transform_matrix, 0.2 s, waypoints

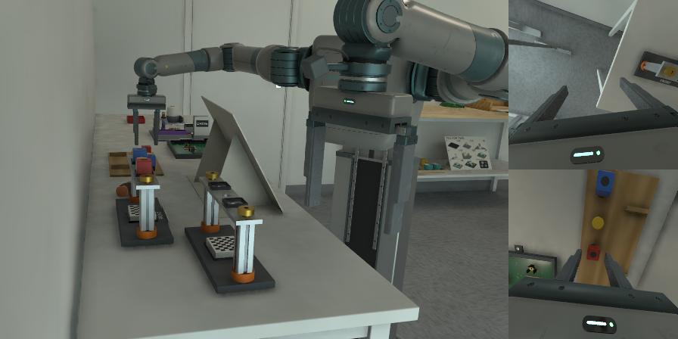R 167 -751 76, 0 0 -100, 79 -62 0, 56. L 772 299 213, 0 1 -100, -23 -97 -1, 128. Base. Camera 1401 563 427, -80 -55 -24, -57 82 5
right matrix: 0.615 0.788 0.001 0.167 0.788 -0.615 -0.001 -0.751 0.000 0.002 -1.000 0.076; gripper: 0.056
left matrix: 0.973 -0.229 -0.001 0.772 -0.229 -0.973 0.006 0.299 -0.003 -0.006 -1.000 0.213; gripper: 0.128
base: 0.000 0.000 0.000

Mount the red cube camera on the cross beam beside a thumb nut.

right matrix: 0.615 0.788 0.003 0.167 0.788 -0.615 -0.002 -0.751 0.000 0.004 -1.000 0.053
